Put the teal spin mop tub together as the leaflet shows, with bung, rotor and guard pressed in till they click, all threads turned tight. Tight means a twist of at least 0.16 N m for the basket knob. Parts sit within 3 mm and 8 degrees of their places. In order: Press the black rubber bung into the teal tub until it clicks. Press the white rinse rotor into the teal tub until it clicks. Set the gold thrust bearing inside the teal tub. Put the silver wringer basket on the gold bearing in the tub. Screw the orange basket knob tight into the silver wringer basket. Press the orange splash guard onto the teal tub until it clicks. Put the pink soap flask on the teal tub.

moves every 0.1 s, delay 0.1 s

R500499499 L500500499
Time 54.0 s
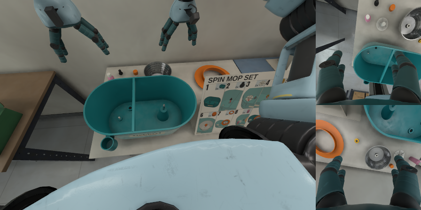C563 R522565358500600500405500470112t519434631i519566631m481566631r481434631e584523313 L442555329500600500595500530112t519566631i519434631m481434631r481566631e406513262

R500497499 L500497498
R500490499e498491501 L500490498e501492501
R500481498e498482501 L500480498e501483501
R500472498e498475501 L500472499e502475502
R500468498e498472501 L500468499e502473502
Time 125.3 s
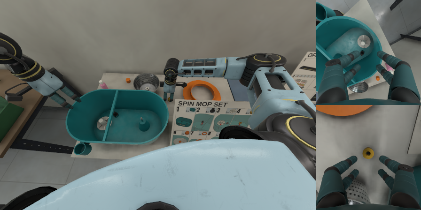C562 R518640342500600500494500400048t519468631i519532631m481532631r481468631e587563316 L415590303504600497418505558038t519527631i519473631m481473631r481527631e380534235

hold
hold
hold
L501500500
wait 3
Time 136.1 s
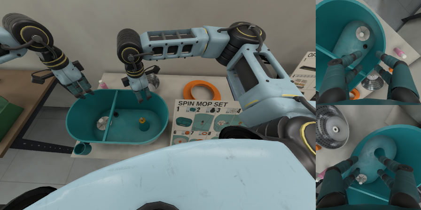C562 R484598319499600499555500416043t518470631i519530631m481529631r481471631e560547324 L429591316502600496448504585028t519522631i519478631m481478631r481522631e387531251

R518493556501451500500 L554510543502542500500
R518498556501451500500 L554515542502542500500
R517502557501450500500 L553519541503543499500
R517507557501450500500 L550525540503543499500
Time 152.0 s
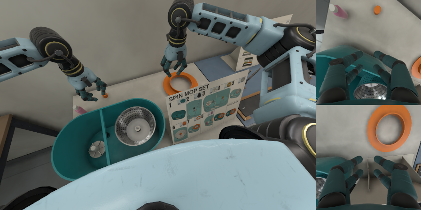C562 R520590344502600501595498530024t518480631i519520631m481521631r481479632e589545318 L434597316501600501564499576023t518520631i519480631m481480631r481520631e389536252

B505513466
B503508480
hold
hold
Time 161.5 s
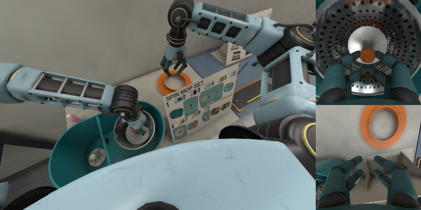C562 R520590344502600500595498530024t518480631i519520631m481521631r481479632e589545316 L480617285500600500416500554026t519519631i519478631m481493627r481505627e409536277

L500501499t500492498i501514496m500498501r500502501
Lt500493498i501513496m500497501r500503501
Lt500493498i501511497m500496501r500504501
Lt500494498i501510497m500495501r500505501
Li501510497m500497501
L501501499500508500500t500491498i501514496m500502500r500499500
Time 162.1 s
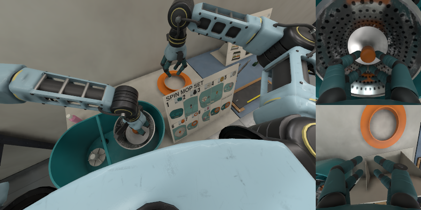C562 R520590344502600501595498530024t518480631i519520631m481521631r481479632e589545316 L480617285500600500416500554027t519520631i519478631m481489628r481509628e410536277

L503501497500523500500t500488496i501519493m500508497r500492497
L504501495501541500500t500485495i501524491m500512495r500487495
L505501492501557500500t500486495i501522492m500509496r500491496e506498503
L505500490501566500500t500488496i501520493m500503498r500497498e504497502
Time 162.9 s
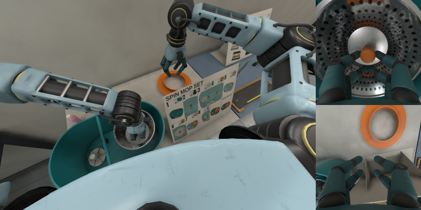C562 R519591344502600500595498530024t518480631i519520631m481521631r481479632e589545316 L483618281500600501504499600026t519520631i519478631m481492627r481507627e411535278

L494501489500572500500t500490497i501516495m500501500r500499500e493497496
L492501491500572500500i501517494e491496495
L490501493500572500500i501516495m500501500
L489500495500572500500t499491497i502515495r500500499
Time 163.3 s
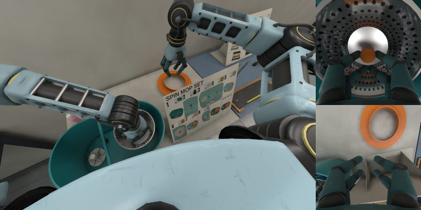C562 R520590344502600500595498530024t518480631i519520631m481521631r481479632e589545316 L481618278500600501579499562026t519520631i519478631m481492627r481507627e410534277

L488500497500572500500i502515495m500499500r500501500
L488501500500572500500i502514495
L489501502500572500500i502515495m500500499r500499500e491496493
L490500504500571500500t500488497i502518494m500503499r500497499e491495493
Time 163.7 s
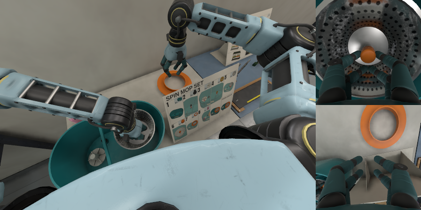C562 R520590344501600500595498530024t518480631i519520631m481521631r481479632e589545316 L477618277501600500598499480026t518520631i519478631m481491627r481507627e407534274

L491500506500571500500t500486496i502521493m500506498r500494498e493496494
L492500508500572500500i501522492m500506497r500494497e494499495
L494501509501572500500i501520493m500504498r500496498e497499497
L497501510501572500500t500488496i501518494m500501499r500498499
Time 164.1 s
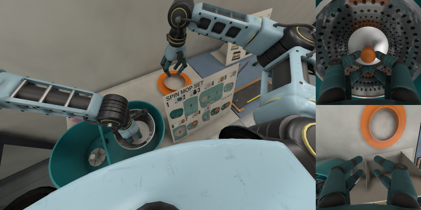C562 R520590344502600500595498530024t518480631i519520631m481521631r481479632e589545316 L474618279501600500549499413026t518520631i519478631m481493627r481506627e404532272

L499500510501572500500t500490497i501516495m500499500r500501500
L502500510500572501500i501514496m500498501r500502501
L504500510500572501500t500491498i501514496
L506500508501572500500t500491497i501515495e509501506
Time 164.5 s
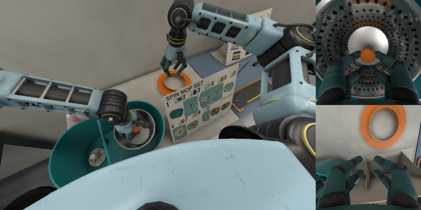C562 R520590344502600501595498530024t518480631i519520631m481521631r481479632e589545316 L474618283501600500465500406026t518520631i519478631m481492627r481507627e404533272

L508501507501572500500i501515495m500501500r500499500e508499506
L507501504501559500500i501515495m500501500r500500499
L505500502500536500500i501514496m500499500r500501500
Li501515496m500501500r500499500
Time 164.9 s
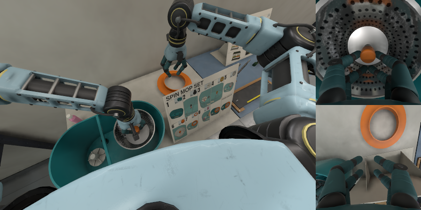C562 R520590344502600501595498530024t518480631i519520631m481521631r481479632e589545316 L476618285500600500407500462026t518520631i519478631m481491627r481507627e407532274

Lt500489497i501517494m500502499r500498499
L500500499501501500500t500488496i501520493m500505498r500495498
Li501519493m500504498r500496498
Lt500489497i501518494m500502499r500498499
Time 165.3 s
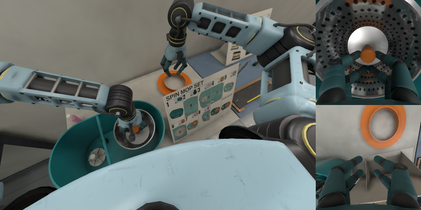C562 R520590344502600501595498530024t518480631i519520631m481521631r481479632e589545316 L477618286500600500403500475026t518520631i519478631m481492627r481506627e408533275

Lt500492498i501514496
L499500499500498500500t500497499i500505499m500501500r500499500
L499500499500496500500t500501500i500499500m500499500r500501500
L498500499500493500500t500503500i500497500m500497500r500503500
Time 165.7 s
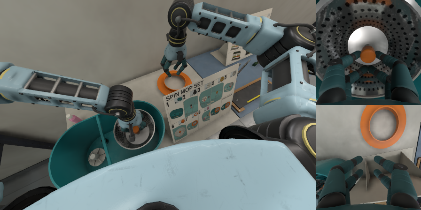C562 R520590344502600501595498530024t518480631i519520631m481521631r481479632e589545316 L477618286500600500403500474027t518521631i519477631m481492627r481506627e407532275

L498500499500489500500t500505500i500495500m500495500r500505500
L496500497500475500500t500508500i500492500m500486503r500515503
L494500495500460500500t500505500i500495500m500485503r500516504
L493500493500445500500i500499500m500487503r500515504
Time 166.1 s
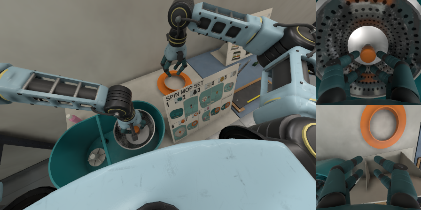C563 R520590344502600500595498530024t518480631i519520631m481521631r481479632e589545316 L476618285500600500410500456039t518527631i519472631m481485628r481514628e407533274

L493500491500437500500m500491502e494498495
L495500490500433500500t500499500i500502500r500506501e495497496
L496499489500432500500e496497496
L498499488500431500500
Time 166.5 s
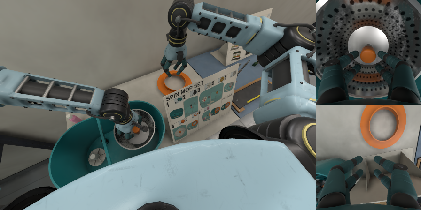C562 R520590344502600500595498530024t518480631i519520631m481521631r481479632e589545316 L474618283500600500464500407040t518528631i519472631m481474631r481526631e405532273

L500499488500431500500m500499500
L503500488500431500500
L505500489500431500500
L507500491500431500500e506500505
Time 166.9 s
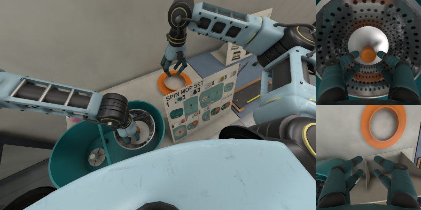C562 R520590344502600500595498530024t518480631i519520631m481521631r481479632e589545316 L474618279500600500545500411039t518527631i519472631m481473631r481527631e404532272

L508499492500431500500
L510499494501431500500
L510500496501430500500
L511500498500430500500
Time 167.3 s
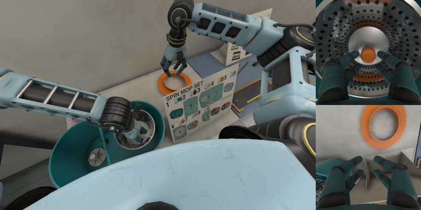C562 R520591344502600501595498530024t518480631i519520631m481521631r481479632e589545316 L477618277500600501596500473039t518527631i519472631m481473631r481527631e406533274

L510500500500431499500e509503506
L510499502500431499500e510502506
L509499505500431500500e507500505
L508499507500431500500
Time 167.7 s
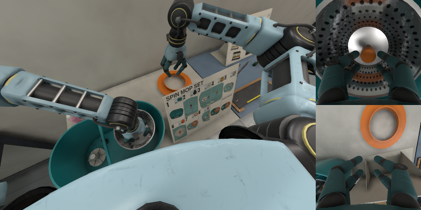C562 R520591344502600501595498530024t518480631i519520631m481521631r481479632e589545316 L481618277500600500585500553039t518527631i519472631m481473631r481527631e410534276

L506500508500431500500
L504500509500431500500
L502500509501431500500
L499499509501431500500
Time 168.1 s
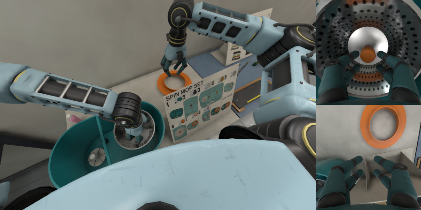C562 R520590344502600500595498530024t518480631i519520631m481521631r481479632e589545316 L483618281500600500518500598039t518527631i519472631m481473631r481527631e412535278

L497499509501431500500e497500499
L495499509500431500500e496499498
L493500508500431500500e495499497
L492500506500431499500e492500495
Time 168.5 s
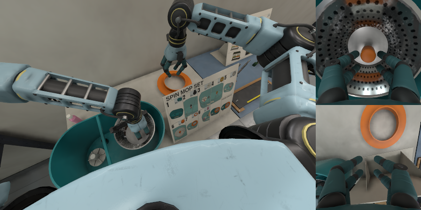C562 R520591344502600501595498530024t518480631i519520631m481521631r481479632e589545316 L482618284499600500439500579039t518527631i519472631m481473631r481527631e411536278

L491499504500434499500
L493499502500454500500
L496499500500476500500
hold
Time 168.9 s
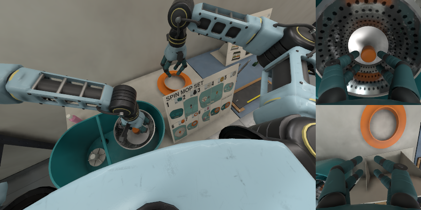C562 R520591344502600500595498530024t518480631i519520631m481521631r481479632e589545316 L479617286500600500403500523039t518527631i519472631m481473631r481527631e409535276

hold
L500500499
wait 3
L499500499
hold
hold
L500500499500502500500t500494500i500511500m500510500r500495500
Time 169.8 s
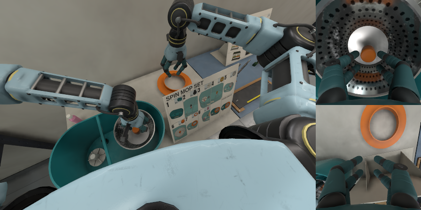C562 R520591344502600500595498530024t518480631i519520631m481521631r481479632e589545316 L479618286500600500402500519039t518527631i519472631m481473631r481527631e408536276

L500500499500504500500
L501500498500507500500t500494500i500505500m500505500r500495500
L501500498501511500500t500494500i500500499m500504500r500495500
L503500497501525500500t500499500r500495500
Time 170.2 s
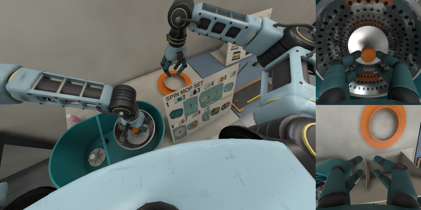C562 R520591344501600500595498530024t518480631i519520631m481521631r481479632e589545316 L479618286500600500403500525029t518522632i519477632m481480631r481523631e408536276

L505500496500540500500t500498499i500503499m500501500r500498500
L508500493500554500500t500486495i500524492m500519492r500481493
L508500492500563500500t500474487i500540479m500535479r500466480
L507499490500567500500t500467482i500547469m500541470r500459471e506496503
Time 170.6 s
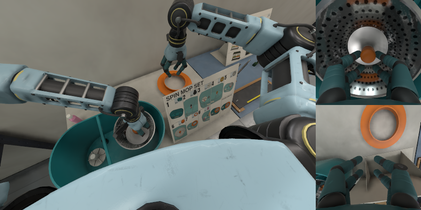C562 R520591344502600500595498530024t518480631i519520631m481521631r481479632e589545316 L481618285500600500426500568026t518521631i519479631m481489629r481513629e410536277

L504499489500568500500t500470484i500543472m500526481r500474481
L502499487500569500500t500474487i500540477m500521486r500479486
L500499487501569501500t500475489i500538479m500519488r500481488
L498499487501569500500t500476489i500536480m500518489r500482489
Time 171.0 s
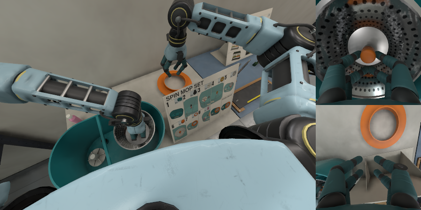C563 R520590344502600500595498530024t518480631i519520631m481521631r481479632e589545316 L483618281500600500499500600024t518519630i519479631m481496625r481506626e412535278

L495499488500569500500t500477490i500536481m500517490r500483490
L493499489500569500500t500478490i500535482r500484490e496496496
L491499491500569500500i500534483m500516491r500484491e495494495
L490499493501568500500t500478491r500485491
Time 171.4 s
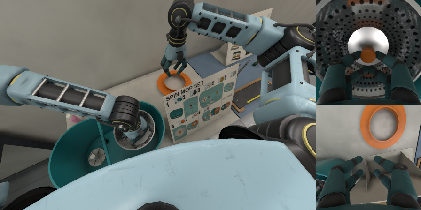C563 R520590344501600500595498530024t518480631i519520631m481521631r481479632e589545316 L481618277500600500574500568024t518520630i519479631m481496625r481506626e411535277

L489499495501568500500t500479491i500533483m500515491
L488499497500569500500
L487499499500569500500
L488499502500569500500
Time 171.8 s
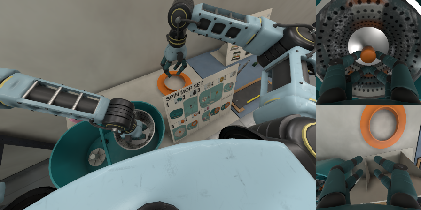C562 R520591344501600500595498530024t518480631i519520631m481521631r481479632e589545316 L478618276500600500600500492025t518520630i519479631m481496626r481506626e408534275

L489499504501569500500e492495492
L491499506501569500500
L492499508500569500500
L494499509500568500500
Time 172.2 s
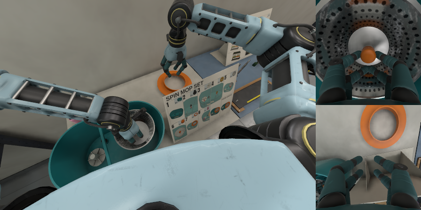C562 R520591344501600500595498530024t518480631i519520631m481521631r481479632e589545316 L474618278500600500561500421025t518520630i519479631m481496626r481506626e405533273

L496499510500569500500
L499499511500569500500e501498500
L501499511500569500500e504498502
L504498510501569500500e504499503
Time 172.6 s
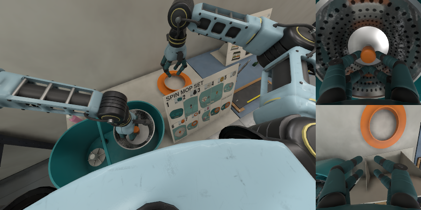C562 R520590344502600501595498530024t518480631i519520631m481521631r481479632e589545316 L473618282500600500483500401025t518520630i519479631m481496626r481506626e404532272

L506499509501569500500e506500505
L508499507500569500500
L509499505500565500500
L507499502500546500500
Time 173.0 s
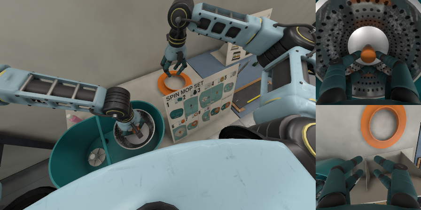C562 R520591344502600501595498530024t518480631i519520631m481521631r481479632e589545316 L475618285500600500416500446025t518520630i519479631m481496626r481506626e406532274

hold
hold
hold
hold
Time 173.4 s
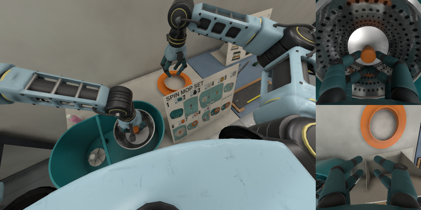C562 R520591344502600500595498530024t518480631i519520631m481521631r481479632e589545316 L477618286500600500404500473025t518520630i519479631m481496626r481506626e407533275

L500498499500498500500t500484494i500526489m500511494r500489494
L500498499500496500500t500494498i500509497m500504498r500496498
L500499499500493500500t500501500i500499500m500499500r500501500
L499499498500489500500t500503500i500497500m500497500r500503500
L496499497500475500500t500504500i500495500m500495500r500504500
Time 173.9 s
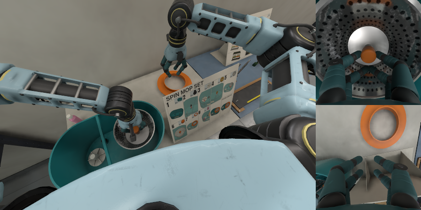C562 R520591344502600500595498530024t518480631i519520631m481521631r481479632e589545316 L477618286500600500405500469027t518522631i519479631m481495626r481507626e407533274

L494499495500460500500t500507500i500492500m500485503r500513503e496497496
L493499493500446500500t500507500i500495500m500483504r500515504e495497495
L493499492500437500500t500502500i500498500m500484504r500514504e495497495
L494499490500433500500m500490503r500510502e494499495
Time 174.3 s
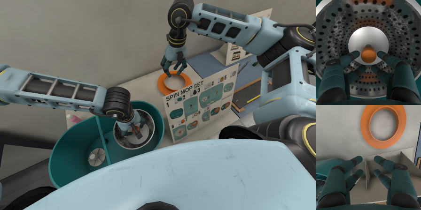C562 R520591344502600500595498530024t518480631i519520631m481521631r481479632e589545316 L475618285500600500425500434040t518528631i519472631m481484628r481517629e406532273

L496500489500431500500m500494501r500506501e496499497
L498500488500431500500m500497501e498500498
L501500488500431500500
L503499489500432500500m500499500
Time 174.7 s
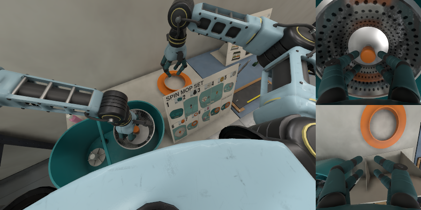C562 R520591344502600500595498530024t518480631i519520631m481521631r481479632e589545316 L474618281500600500497500400040t518528631i519472631m481474631r481526631e405532272

L505499489500432500500m500499500
L506499491500431500500e505500504
L508500492500431500500e508500506
L509500494500431500500e508500506
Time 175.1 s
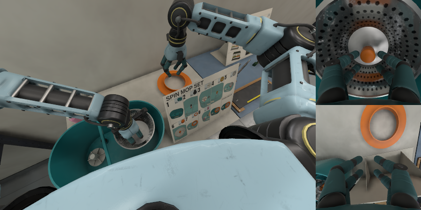C562 R520590344502600500595498530024t518480631i519520631m481521631r481479632e589545316 L475617278500600500571500430040t518528631i519472631m481473631r481527631e405532273

L510500496500431500500e509502507
L511499498500431500500e509503507
L511499500500431500500e509503507
L510499502500431500500e509504506
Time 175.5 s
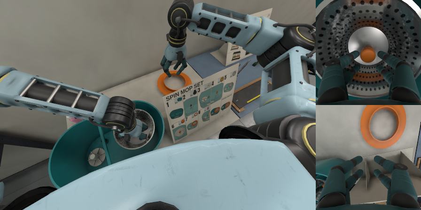C562 R520591344502600501595498530024t518480631i519520631m481521631r481479632e589545316 L478618277500600500600500505040t518528631i519472631m481473631r481527631e409532275

L509499504501431500500e507502505
L507499506501432500500e507503504
L506500508501432500500e504502503
L504500509500431500500e503502502
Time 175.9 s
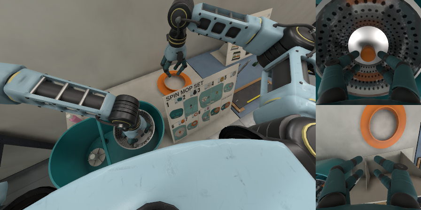C562 R520591344502600500595498530024t518480631i519520631m481521631r481479632e589545316 L482617278500600500564500577040t518528631i519472631m481473631r481527631e411533277

L502500509500431500500e501501501
L499499510500431500500e500501500
L497499509501432500500e498501499
L495499509501432500500e497501498
